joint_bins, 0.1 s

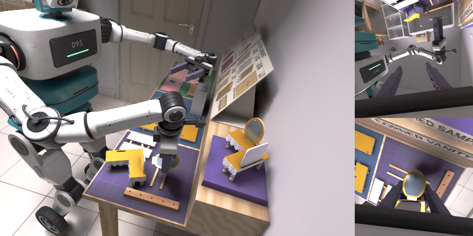R joints 75 15 -57 59 -107 102 14, 579 -94 906, -5 20 -98, 41 -89 -20, 65. L joints 72 54 -71 67 -11 93 89, 478 195 1085, -23 -97 0, 97 -23 0, 70. Torso joints 327. Base. Camera 734 -554 1441, -24 77 -59, 91 40 15

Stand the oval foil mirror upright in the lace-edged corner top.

128 131 133 129 135 128 116 109 128 128 128 128 128 128 128 139 128 128 128 128
